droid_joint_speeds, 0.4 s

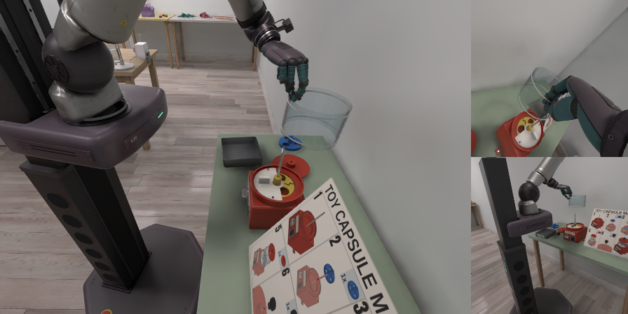R joints 4 46 66 109 88 -98 -46, 486 177 1068, 24 -22 -95, 70 -63 32, 0, tips 15 43 123, 24 54 125, 7 54 125, -10 42 56, -22 42 51. Torso joints 744. Base. Camera 454 -388 1293, -15 77 -61, 98 22 3

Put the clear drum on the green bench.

[-0.40, 0.53, -0.34, -0.74, -0.25, -0.01, -0.11, 1.00, 0.000, 0.000, 0.000, 0.000, 0.000, 0.000, 0.000, 0.000, 0.000, 0.000, 0.000, 0.000, 0.000, 0.000, 0.000, 0.000, 0.000, 0.000, 0.000]
